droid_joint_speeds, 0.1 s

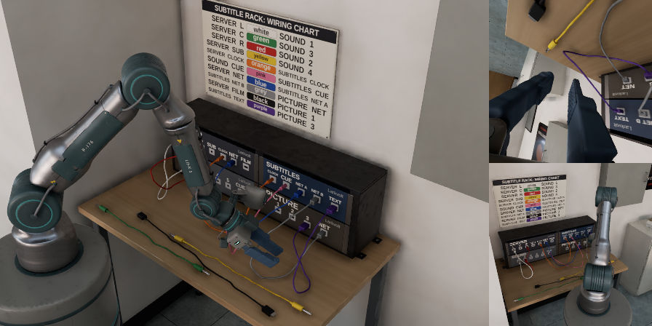R joints 50 40 127 23 -37 2, 369 -499 148, 28 -71 -65, 95 28 11, 30. Torso joints 232. Base. Camera -738 -980 1170, 76 40 -52, 46 -89 -1

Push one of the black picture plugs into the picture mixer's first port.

[-0.06, 0.12, -0.09, 0.96, 0.03, -0.26, 0.67, 0.000, 0.000, 0.000, 0.00]
